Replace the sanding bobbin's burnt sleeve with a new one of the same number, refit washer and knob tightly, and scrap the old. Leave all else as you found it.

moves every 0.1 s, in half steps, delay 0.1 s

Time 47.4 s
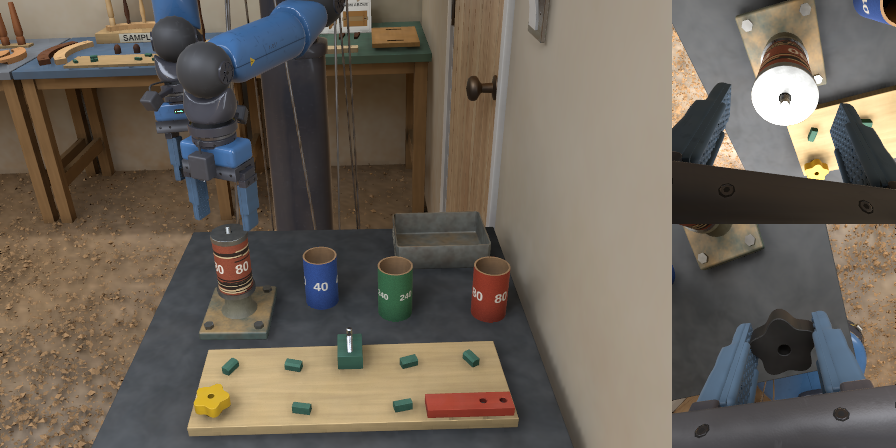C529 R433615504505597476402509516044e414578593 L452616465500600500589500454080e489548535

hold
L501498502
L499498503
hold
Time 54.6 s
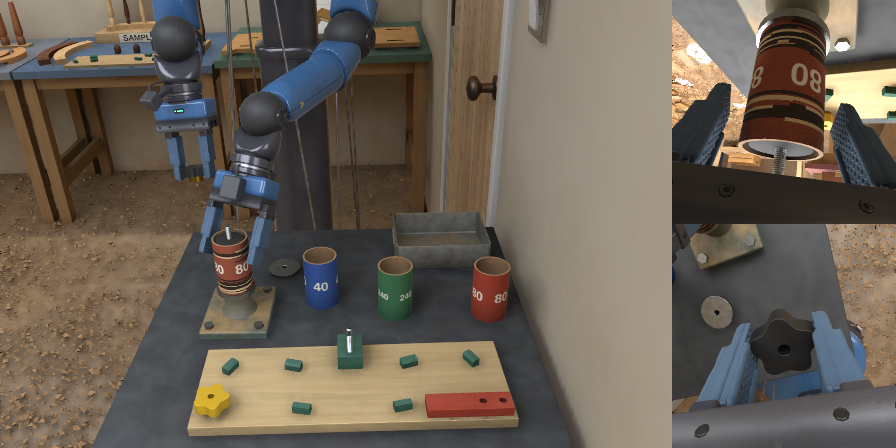C529 R433615504505597476402509516044e414578593 L451633462474582449589500454080e503570562

hold
hold
L501500504
hold
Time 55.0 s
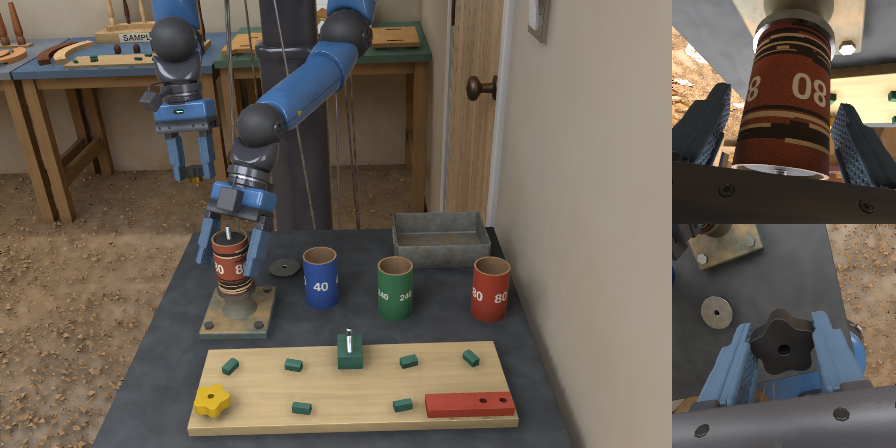C529 R433615504505597476402509516044e414578593 L450636461473582449589500454080e502569560

hold
L500502500
hold
hold
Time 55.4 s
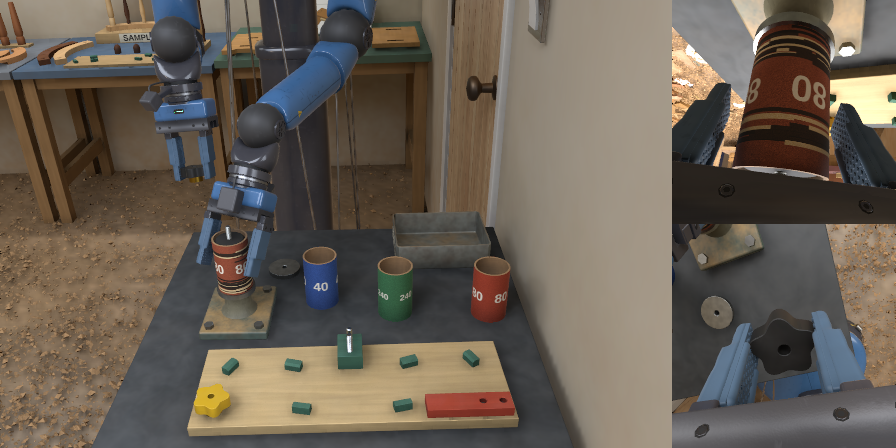C529 R433615504505597476402509516044e414578593 L450636461473582449589500454080e502569560

hold
L501498502500500500464
hold
L500500500
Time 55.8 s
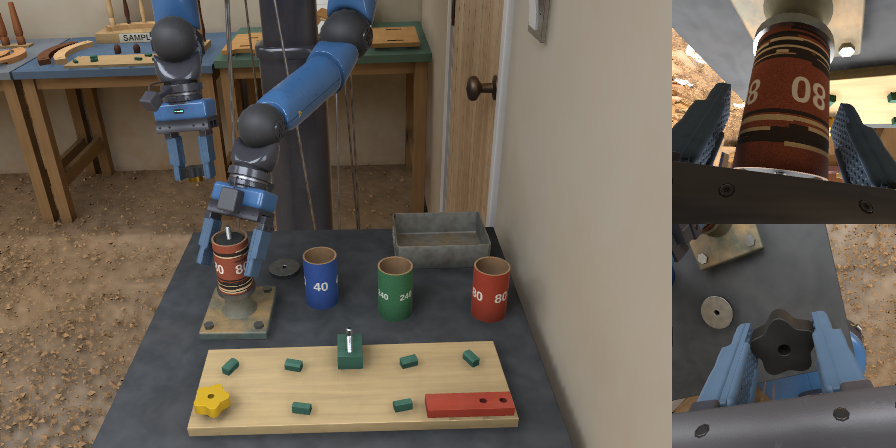C529 R433615504505597476402509516044e414578593 L450636461473582449589500454080e502569560

hold
hold
hold
L500486500
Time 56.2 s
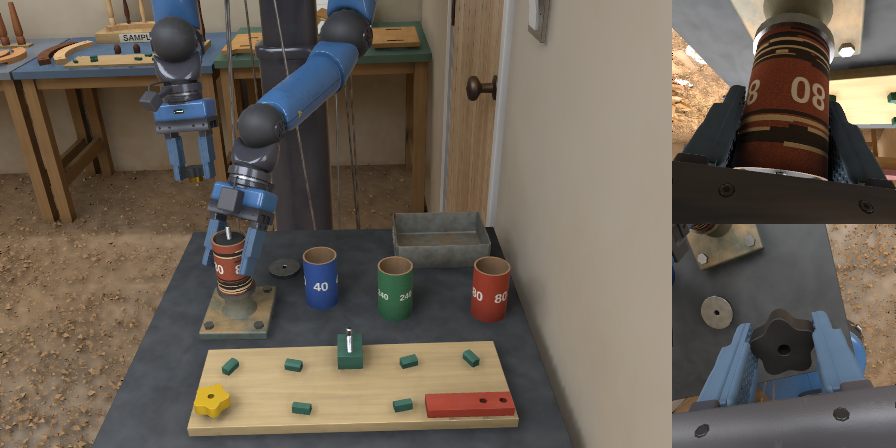C529 R433615504505597476402509516044e414578593 L450636461473582449589500454059e502569560

L500464500
L500438500
L501416502
L500410500
